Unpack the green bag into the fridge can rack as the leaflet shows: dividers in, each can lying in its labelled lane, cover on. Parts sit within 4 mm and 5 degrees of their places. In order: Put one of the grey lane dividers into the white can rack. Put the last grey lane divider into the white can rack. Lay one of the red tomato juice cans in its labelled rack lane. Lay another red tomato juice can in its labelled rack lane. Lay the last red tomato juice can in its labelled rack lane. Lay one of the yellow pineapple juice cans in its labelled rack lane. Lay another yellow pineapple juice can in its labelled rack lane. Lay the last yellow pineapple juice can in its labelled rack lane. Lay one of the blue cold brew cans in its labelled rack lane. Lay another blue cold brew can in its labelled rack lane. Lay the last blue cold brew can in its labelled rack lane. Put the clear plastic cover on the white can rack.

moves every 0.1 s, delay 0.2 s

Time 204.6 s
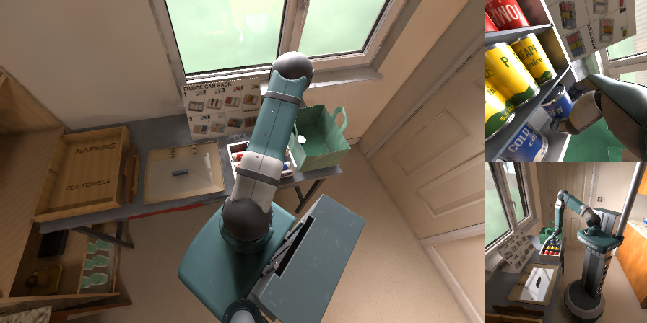C558 R546708401543590502478508597047t516515625i522577625m504577625e529569359 E448558

R499508499t500509499i499495499m500497499
Rt500499500i500501500m500501500
Rt500497500i500503500m500503500
R500499500t500495500i501505500m500505500
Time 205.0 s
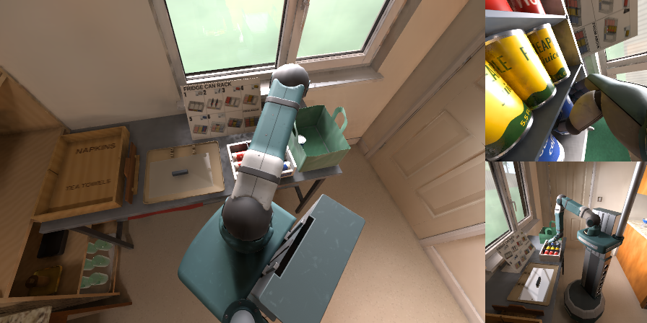C558 R546715400544589507478503598048t516514625i522577625m504577625e530578362 E448558

Rt499492499i500509500m500509500
Rt499495500i500506500m500505500
Rt499499500i499502500
R500499500
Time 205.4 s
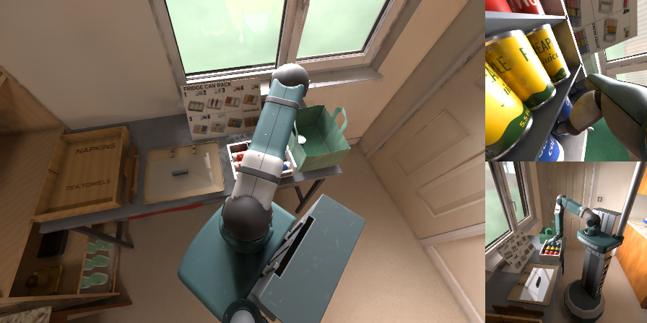C558 R546715401544589507478503597059t516509625i522583625m504583625e530577362 E448558

R501491500t499501500
R501481500
R500469500
R499458500t500496500i500504500m500504500
